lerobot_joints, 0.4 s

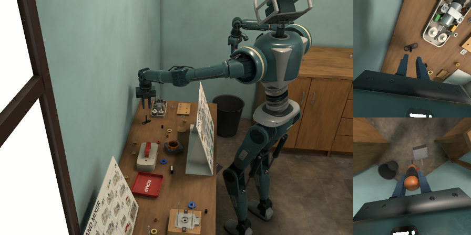R joints 78 53 -81 91 -98 90 27, 499 -301 229, -1 -1 -100, -17 98 -1, 30. L joints 75 48 -96 55 -88 70 -29, 546 427 111, 0 -1 -100, -59 -81 1, 21. Torso joints 475. Base. Camera -844 1594 1275, 58 -59 -56, -70 -71 2
{"right_j1.pos": 78.2, "right_j2.pos": 52.9, "right_j3.pos": -81.0, "right_j4.pos": 90.7, "right_j5.pos": -97.5, "right_j6.pos": 90.3, "right_j7.pos": 27.3, "right_grip.pos": 28, "left_j1.pos": 74.8, "left_j2.pos": 48.1, "left_j3.pos": -95.7, "left_j4.pos": 55.3, "left_j5.pos": -88.1, "left_j6.pos": 70.4, "left_j7.pos": -29.0, "left_grip.pos": 19, "t1.pos": 474.8, "forward.pos": 0.0, "left.pos": 0.0, "turn_left.pos": 0.0}

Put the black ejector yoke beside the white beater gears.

{"right_j1.pos": 78.2, "right_j2.pos": 52.8, "right_j3.pos": -81.0, "right_j4.pos": 90.7, "right_j5.pos": -97.5, "right_j6.pos": 90.4, "right_j7.pos": 27.3, "right_grip.pos": 0, "left_j1.pos": 71.5, "left_j2.pos": 45.8, "left_j3.pos": -95.4, "left_j4.pos": 50.5, "left_j5.pos": -87.7, "left_j6.pos": 67.1, "left_j7.pos": -29.5, "left_grip.pos": 19, "t1.pos": 474.9, "forward.pos": 0.0, "left.pos": 0.0, "turn_left.pos": 0.0}
